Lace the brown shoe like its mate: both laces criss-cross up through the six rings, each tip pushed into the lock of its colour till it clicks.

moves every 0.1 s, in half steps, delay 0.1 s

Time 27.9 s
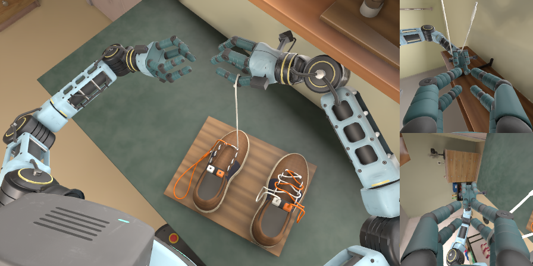C568 R502643351418538543533593482016t519484631i519516631m481516631r481484631e571641257 L480657362588462471531500595015t519516631i519484631m481484631r481516631e378681322

R498470501 L540510473
R498476499 L546512469
R499484498 L548514467
R499490498 L550516466
L550516468501500502500
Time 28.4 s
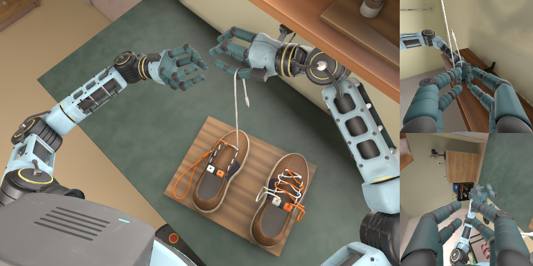C568 R501637352418538544533593482016t519484631i519516631m481516631r481484631e570638258 L488660357588462471531500595015t519516631i519484631m481484631r481516631e382684322

L548514467
L543512470
L538510473
L528508479
L518506486
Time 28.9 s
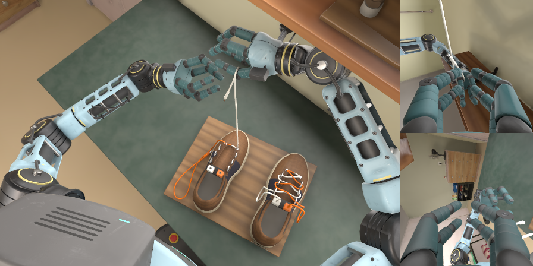C568 R501637352418538544533593482016t519484631i519516631m481516631r481484631e570638258 L497663351588463471531500595015t519516631i519484631m481484631r481516631e386687322

hold
L503502495
hold
hold
hold
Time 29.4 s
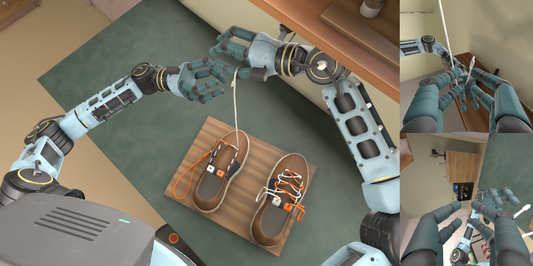C568 R501637352418538544533593482016t519484631i519516631m481516631r481484631e570638258 L499663350588463471531500595015t519516631i519484631m481484631r481516631e388688322

hold
hold
hold
hold
hold
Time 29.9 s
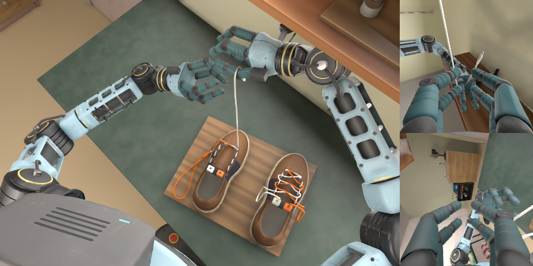C568 R501637352418538544533593482016t519484631i519516631m481516631r481484631e570638258 L499663350588463471531500595015t519516631i519484631m481484631r481516631e388688322

hold
hold
hold
hold
hold
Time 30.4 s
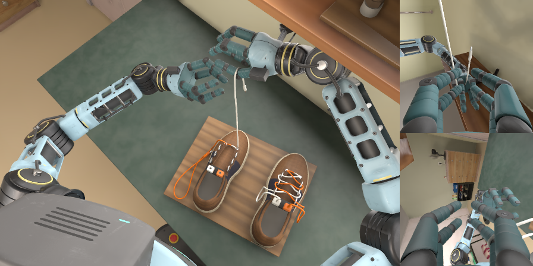C568 R501637352418538544533593482016t519484631i519516631m481516631r481484631e570638258 L499663350588463471531500595015t519516631i519484631m481484631r481516631e388688322

hold
hold
hold
hold
hold
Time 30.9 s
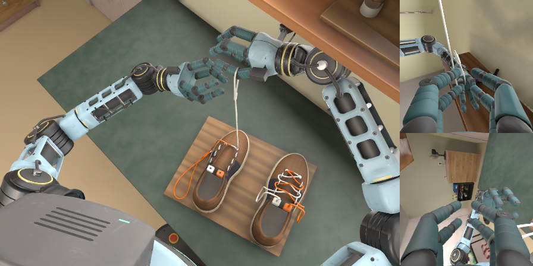C568 R501637352418538544533593482016t519484631i519516631m481516631r481484631e570638258 L499663350588463471531500595015t519516631i519484631m481484631r481516631e388688322

hold
hold
hold
hold
hold
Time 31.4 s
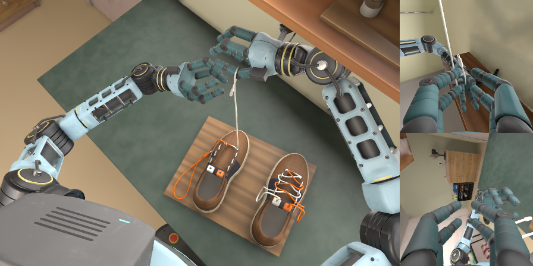C568 R501637352418538544533593482016t519484631i519516631m481516631r481484631e570638258 L499663350588463471531500595015t519516631i519484631m481484631r481516631e388688322

hold
hold
hold
hold
hold
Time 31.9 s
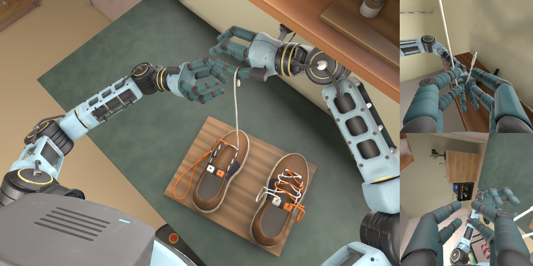C568 R501637352418538544533593482016t519484631i519516631m481516631r481484631e570638258 L499663350588463471531500595015t519516631i519484631m481484631r481516631e388688322

hold
hold
hold
hold
hold
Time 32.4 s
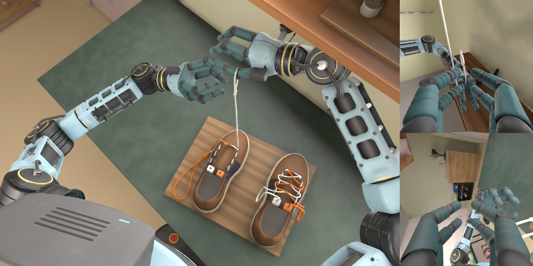C568 R501637352418538544533593482016t519484631i519516631m481516631r481484631e570638258 L499663350588463471531500595015t519516631i519484631m481484631r481516631e388688322

hold
hold
hold
hold
hold
